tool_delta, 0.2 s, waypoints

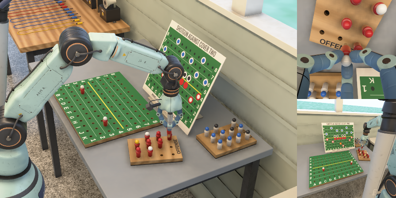R 88 977 1313, 0 100 0, 3 0 100, 9, tips 0 -13 145, 10 7 144, -10 7 143. Base. Camera 1092, 0 55 84, 100 -1 0

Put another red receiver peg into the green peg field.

R530534482499500498504t500522486i474484479m525484479
